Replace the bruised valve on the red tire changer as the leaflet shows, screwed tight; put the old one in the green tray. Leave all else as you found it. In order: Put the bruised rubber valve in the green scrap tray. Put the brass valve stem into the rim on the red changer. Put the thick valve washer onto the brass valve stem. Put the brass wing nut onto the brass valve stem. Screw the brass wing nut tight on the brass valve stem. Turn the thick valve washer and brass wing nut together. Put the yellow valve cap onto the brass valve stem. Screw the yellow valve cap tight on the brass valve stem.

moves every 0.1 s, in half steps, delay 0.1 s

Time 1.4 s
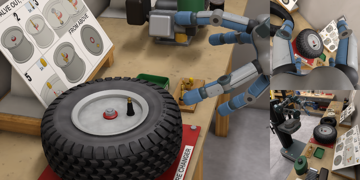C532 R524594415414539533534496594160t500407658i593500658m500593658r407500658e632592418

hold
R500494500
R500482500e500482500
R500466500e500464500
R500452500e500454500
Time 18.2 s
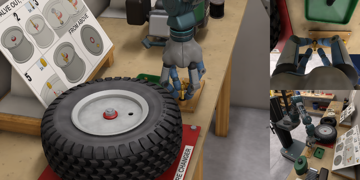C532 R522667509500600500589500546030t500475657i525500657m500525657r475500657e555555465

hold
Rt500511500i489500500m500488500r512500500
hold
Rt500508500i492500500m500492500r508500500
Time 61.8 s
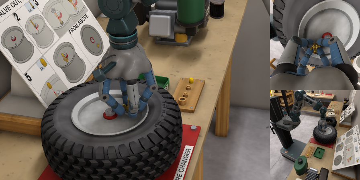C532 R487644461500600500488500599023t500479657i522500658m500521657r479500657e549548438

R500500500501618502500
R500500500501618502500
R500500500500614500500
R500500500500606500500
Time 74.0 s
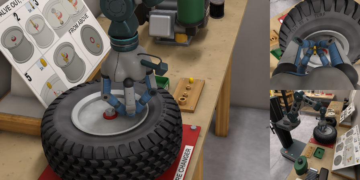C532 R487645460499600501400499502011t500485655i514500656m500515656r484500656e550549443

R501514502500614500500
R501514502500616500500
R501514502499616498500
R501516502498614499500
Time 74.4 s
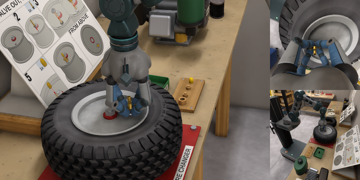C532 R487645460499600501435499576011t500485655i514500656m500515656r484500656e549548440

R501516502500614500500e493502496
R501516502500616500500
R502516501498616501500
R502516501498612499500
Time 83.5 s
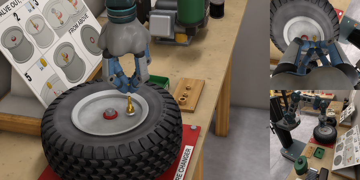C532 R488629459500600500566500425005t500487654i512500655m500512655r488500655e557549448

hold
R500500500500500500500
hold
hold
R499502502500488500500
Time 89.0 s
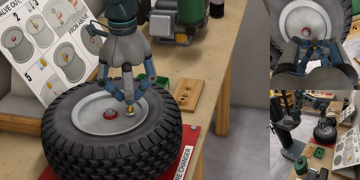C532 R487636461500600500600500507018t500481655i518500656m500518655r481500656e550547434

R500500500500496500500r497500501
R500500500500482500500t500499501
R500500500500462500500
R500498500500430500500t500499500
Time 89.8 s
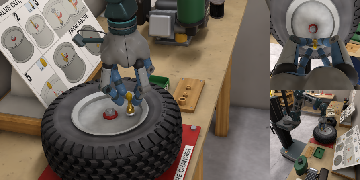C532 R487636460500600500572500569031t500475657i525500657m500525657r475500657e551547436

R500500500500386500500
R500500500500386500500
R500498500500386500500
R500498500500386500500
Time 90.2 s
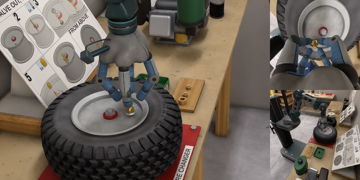C532 R487636460499600500496500600031t500475657i525500657m500525657r475500657e552547439

R500500500500386500500
R500500500500386500500
R500500500500386500500
R500498500502386499500
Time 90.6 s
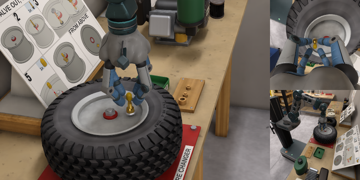C532 R487636460499600500422500563031t500475657i525500657m500525657r475500657e553547441

R500500500502388499500
R500500500500388500500e503506518
R500500500499386498500
R501498502500386500500
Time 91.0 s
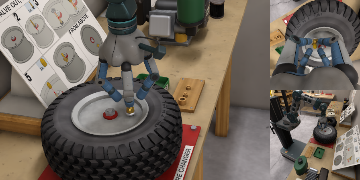C532 R487636460500600500401500484031t500475657i525500657m500525657r475500657e554548444

R500500500500386500500
R500500500500386500500
R500500500500386500500
R500498500500386500500
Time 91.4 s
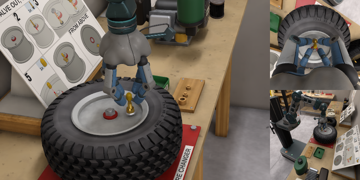C532 R487636461500600500447500415031t500475657i525500657m500525657r475500657e555549447

R500498500500386500500
R500500500500388500500
R500500500500388500500
R500498500501388502500
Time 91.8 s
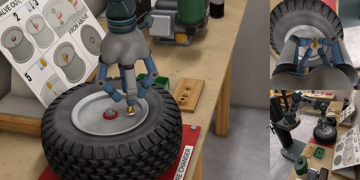C532 R487635461500600500528500404031t500475657i525500657m500525657r475500657e555550448

R500500500501394502500
R500500500500418500500
R500500500500444500500
R499500498500472500500
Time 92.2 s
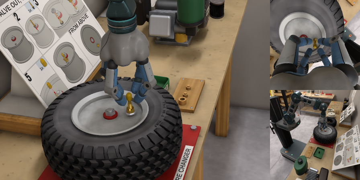C532 R487635461500600500586500448031t500475657i525500657m500525657r475500657e556551449

R500500500
R500500500500500500500
hold
Rt500504500i495500500m500496500r505500500
hold
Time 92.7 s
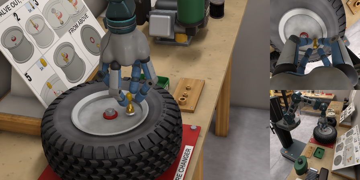C532 R487635460500600500591500460031t500475657i525500657m500525657r475500657e556551450

Rt500504500i495500500m500496500
Rt500504500i495500500m500496500r505500500
Rt500504500i495500500m500496500r505500500
Rt500504500i495500500m500496500r505500500
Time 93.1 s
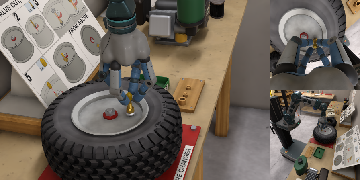C532 R487635460500600500591500459022t500480657i519500658m500521657r480500657e556551450

Rt500504500i495500500m500496500r505500500
Rt500504500i495500500m500496500r505500500
Rt500504500i499500500m500496500r505500500
Rt500504500m500496500r500500499
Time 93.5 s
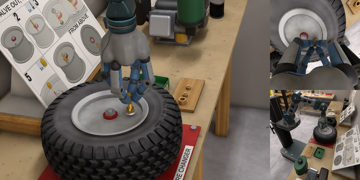C532 R487635460500600500591500459012t500485657i515500658m500516657r485500658e556551450

Rt500501500i496500499m500499500r503500499
Rt500506497i487500494m500491495r512500494
Rt500512493i479500488m500482489r521500489
Rt500510493i481500489m500484490r518500489
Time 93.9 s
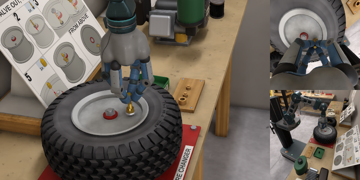C532 R487635460500600500591500459009t500486658i514500658m500514657r486500658e556551450

R500500500500502500500t500510494m500485491r517500490
R500500500500518500500t500509495
R500500500500540500500
R500502500500570500500t500510495i481500489m500484491r518500490
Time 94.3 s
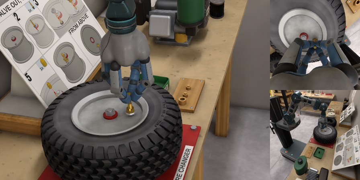C532 R487635460500600500589500455007t500487656i513500658m500513656r487500657e556551449

R500504500500594500500t500512494i479500488m500482490r521500488
R500504500500608500500t500513493i477500486m500480488r523500486
R500504500500612500500i475500485m500479487r524500485
R500504500500614500500t500513492e497500497
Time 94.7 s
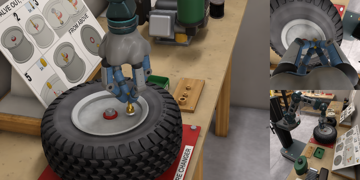C532 R487636460500600500545500410006t500487656i513500658m500513656r488500657e555550448

R500504500500614500500
R500504500500614500500
R498504501499614498500
R498504501499614498500
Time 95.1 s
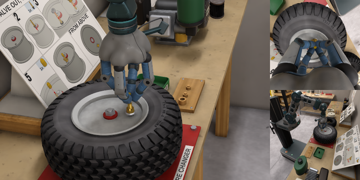C532 R487636460499600500463500407006t500487656i513500658m500513656r488500657e555549447

R500504500500614500500
R500504500500614500500
R500504500500614500500
R500504500500614500500
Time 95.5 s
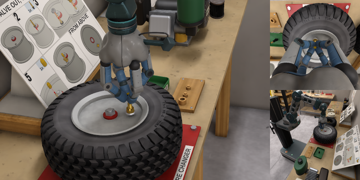C532 R487636460500600500406500466006t500487656i513500658m500513656r488500657e554548445

R500504500500614500500
R500504500498614501500
R500504500500614500500
R500504500500614500500
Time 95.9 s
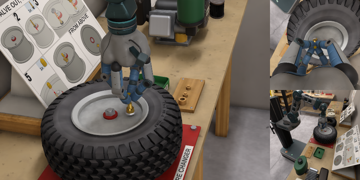C532 R487636460499600500412499548006t500487656i513500658m500513656r488500657e553547442

R500504500500614500500
R500504500500614500500e495500495
R498504501500614500500
R501504502498614501500
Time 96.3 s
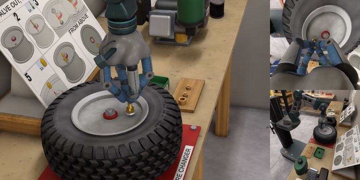C532 R487636460500600501478499598006t500487656i513500658m500513656r488500657e552547440

R500504500498614501500
R500504500500614500500
R500504500500614500500
R500504500500612500500
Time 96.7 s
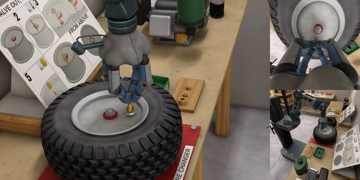C532 R487636460500600500559500581006t500487656i513500658m500513656r488500657e551547437

R500504500500606500500
R500504500500582500500
R500504500500556500500t500512494i475500484
R500504500500528500500
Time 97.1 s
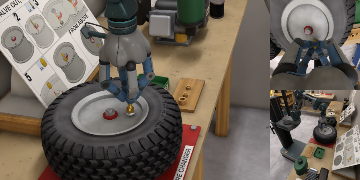C532 R487636460499600500598501520006t500487656i513500658m500513656r488500657e550547434

hold
hold
R500504500499500498500t500510495i481500489m500484491r518500489
Rt500503499i493500497m500494498r506500497
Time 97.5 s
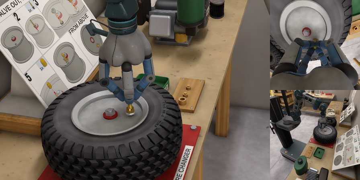C532 R487636460499600500600501507006t500487656i513500657m500513656r488500657e550547434

Rt500499500i501500500m500501500r499500500
Rt500497500i503500500m500503500r497500500
Rt500495500i505500500m500505500r495500500
Rt500489500i512500499m500511500r489500500
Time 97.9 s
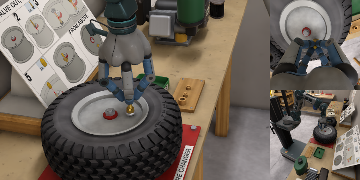C532 R487636460500600500600500507010t500485657i515500658m500515657r485500658e550547434

Rt500492501i510500500m500509501
Ri506500500r494500500
R500500500500496500500
R500500500500482500500
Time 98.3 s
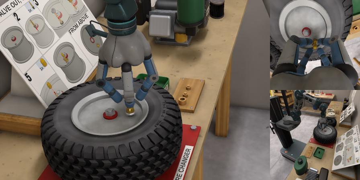C532 R487636460500600500600500507029t500476657i525500658m500524657r476500658e550547434

R500500500500460500500
R501500502500430500500
R501498502500404500500
R500498500500392500500
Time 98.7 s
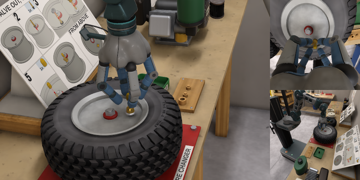C532 R487636460500600500593500536030t500476658i525500658m500525658r475500658e550547435

R500500500500388500500
R500500500500386500500
R500500500500386500500
R500498500500386500500
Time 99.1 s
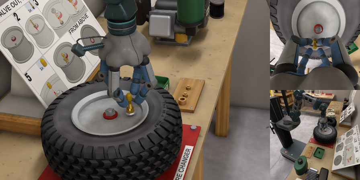C532 R487636461500600500537500593030t500476658i525500658m500525658r475500658e551547437

R500498500500386500500
R500500500500386500500
R500500500500386500500
R500500500499386498500
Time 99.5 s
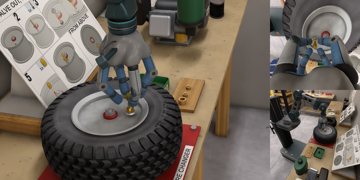C532 R487636461500600501455499589030t500476658i525500658m500525658r475500658e553547440

R500500500499386498500
R498500501500386500500
R500498500500388500500
R500498500500388500500e507506519
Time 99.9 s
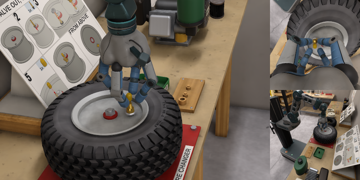C532 R487636460500600500403500525030t500476658i525500658m500525658r475500658e553547443

R500500500500386500500
R501500502500386500500
R500500500500386500500
R500500500500386500500
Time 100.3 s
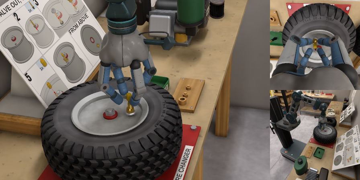C532 R487636461499600500417500445030t500476658i525500658m500525658r475500658e555549446

R500498500500386500500
R500498500502386499500
R500500500502388499500
R500500500500388500500
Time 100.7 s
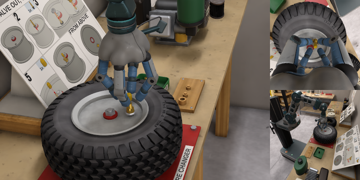C532 R487636461500600500487500401030t500476658i525500658m500525658r475500658e555549448

R500498500500386500500
R502498499500388500500
R500500500500394500500
R500500500500418500500
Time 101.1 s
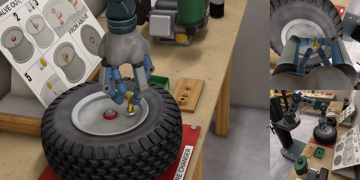C532 R487635460500600500565500424030t500476658i525500658m500525658r475500658e556550449

R500500500500444500500
R500500500501472502500
hold
R500500500500500500500
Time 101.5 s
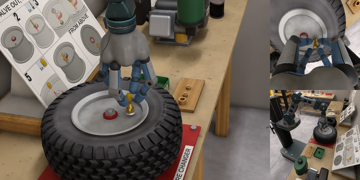C532 R487635460500600500591500459030t500476658i525500658m500525658r475500658e556551450

hold
R500500500
Rt500505500i494500500m500495500r505500500
hold
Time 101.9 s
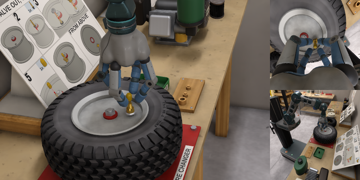C532 R487636460500600500591500460030t500476658i525500658m500525658r475500658e556551450

Rt500505500i494500500m500495500r505500500
Rt500505500i494500500m500495500r505500500
Rt500505500i494500500m500495500r505500500
Rt500505500i494500500m500495500r505500500
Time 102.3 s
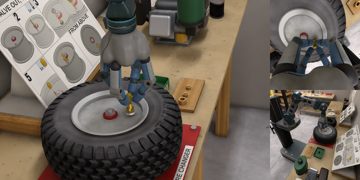C532 R487635461500600500591500459018t500482658i518500658m500519658r481500658e556551450

Rt500505500i494500500m500495500r505500500
Ri499500500m500497500r506500500
Rt500504498i493500496m500494497r506500497
Rt500509494i484500490m500485491r515500491
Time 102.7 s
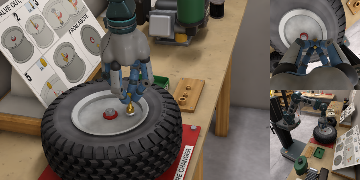C532 R487635461500600500591500459010t500486659i514500659m500515659r485500659e556551450

R500500500500502500500t500511493i481500489m500482489r517500489
R500500500500518500500
R500500500500540500500
R500502500500570500500i482500489m500482490r517500490
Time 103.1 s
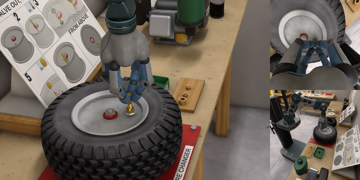C532 R487636461500600500587500451007t500488657i513500658m500514657r486500657e556551450

R500504500500594500500t500512493i479500487m500480488r519500488
R500504500500608500500t500513493i477500486m500478487r521500487
R500504500500614500500t500514492i476500485m500477486r522500486
R500504500500614500500
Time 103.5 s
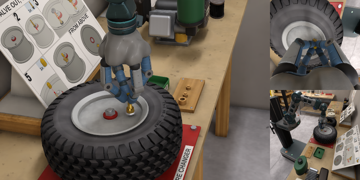C532 R487636461500600500535500406006t500488656i512500657m500513657r487500657e555550448

R500504500500614500500
R500504500500614500500
R498502501500614500500e498498499
R498502501500614500500
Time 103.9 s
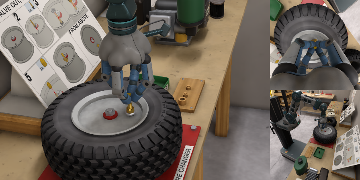C532 R487636460500600500453500412006t500488656i512500657m500513657r487500657e555549446

R498504501498614501500
R500504500498614501500
R500502500500614500500
R500504500500614500500
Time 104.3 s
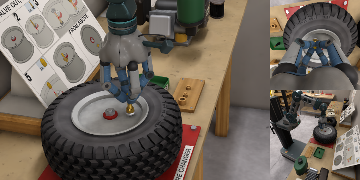C532 R487636460499600500403499477006t500488656i512500657m500513657r487500657e554548446

R498504501500614500500
R498502501500614500500
R501502502500614500500
R501504502500614500500
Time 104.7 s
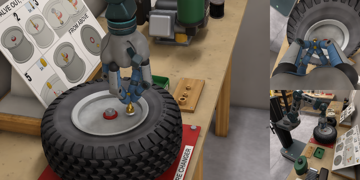C532 R487636460500600500418500557006t500488656i512500657m500513657r487500657e553547443

R501504502500614500500
R500502500500614500500
R500502500500614500500
R500504500500614500500
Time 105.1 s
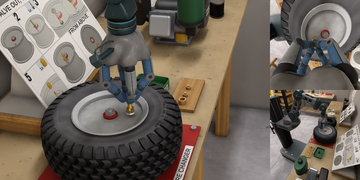C532 R487636460500600500489500599006t500488656i512500657m500513657r487500657e552547440

R500504500500614500500
R501504502500614500500
R500504500500614500500
R500502500500612500500
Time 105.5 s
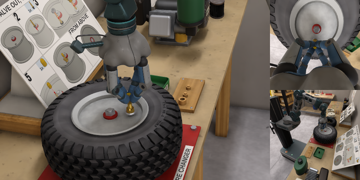C532 R487636461500600500567500574006t500488656i512500657m500513657r487500657e551547437

R502502499500606500500
R502504499500584500500
R500504500500556500500
R500502500500528500500
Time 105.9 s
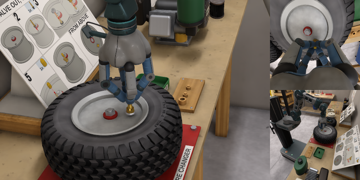C532 R487636461500600500599500515006t500488656i512500657m500513657r487500657e550547434

hold
hold
Rt500510495i482500489m501483490r516500491
Rt500503498i494500497m500494497r506500497
Rt500499500i501500500m500501500r499500500
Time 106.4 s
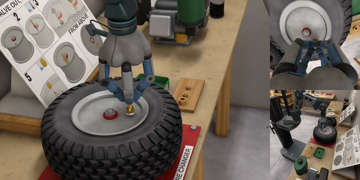C532 R487636461499600500600501507006t500488656i513500657m500513657r487500657e550547433

Rt500497500i503500500m500503500r497500500
Rt500495500i505500500m500505500r495500500
Rt500489500i511500499m500510500r489500500
Rr491500500
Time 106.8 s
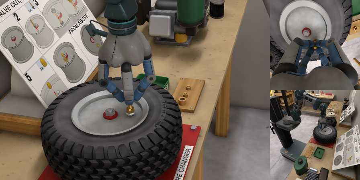C532 R487636460500600500600500507013t500484657i516500658m500517657r484500657e550547433

Rt500495500i506500500m500505500r495500500
R500500500500498500500
R500500500500482500500
R500500500500462500500t500500501e505502511
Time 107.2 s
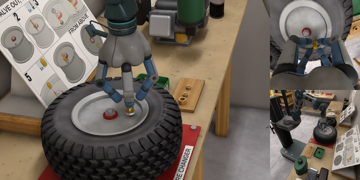C532 R487636460500600500600500508029t500476657i525500657m500524657r476500657e550547433

R501500502500434500500
R501500502500410500500
R500498500500396500500
R499498498500392500500
